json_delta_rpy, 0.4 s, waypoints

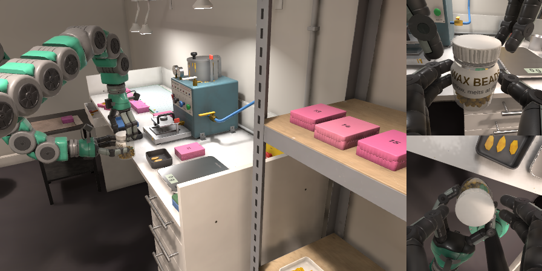R 740 163 132, 0 0 -100, 1 -100 0, 72, tips 0 -45 145, 12 44 146, -12 44 147. L 735 165 84, 89 -43 -14, -43 -90 0, 56, tips 0 37 145, 12 -35 146, -12 -36 146. Camera 191 -751 542, 67 64 -39, 68 -73 -4

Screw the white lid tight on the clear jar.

{"right": {"position": {"x": -23.2, "y": -12.9, "z": 66.8}, "thumb": {"thumb_x": 0.0, "thumb_y": 0.2, "thumb_z": 0.0}, "index": {"index_x": 0.0, "index_y": -0.4, "index_z": 0.0}, "middle": {"middle_x": 0.0, "middle_y": -0.1, "middle_z": -0.1}}, "left": {"position": {"x": 1.1, "y": 0.2, "z": -0.1}, "rotation": {"roll": 0.0, "pitch": 0.0, "yaw": -0.1}, "grip": 0.32, "thumb": {"thumb_x": 0.0, "thumb_y": -31.7, "thumb_z": -9.7}, "index": {"index_x": 0.0, "index_y": 25.7, "index_z": -6.8}, "middle": {"middle_x": 0.0, "middle_y": 26.5, "middle_z": -7.6}}}
